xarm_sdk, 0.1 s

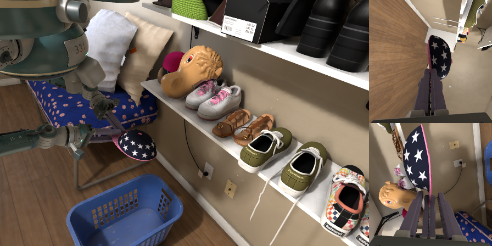R 231 -1 879, 69 65 -32, -45 3 -89, 30. L 240 37 876, 75 -57 -33, 45 8 89, 1. Camera 498 -675 1421, -3 84 -55, 99 11 12
right.set_servo_cartesian([231.4, -1.5, 879.2, -109.7, 18.4, -52.9])
right.set_gripper_position(317)
left.set_servo_cartesian([240.2, 36.5, 875.7, 110.5, 18.4, 59.8])
left.set_gripper_position(14)

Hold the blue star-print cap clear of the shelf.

right.set_servo_cartesian([230.2, -1.5, 879.1, -109.8, 18.4, -52.8])
right.set_gripper_position(0)
left.set_servo_cartesian([240.3, 36.8, 876.0, 110.4, 18.4, 59.7])
left.set_gripper_position(2)
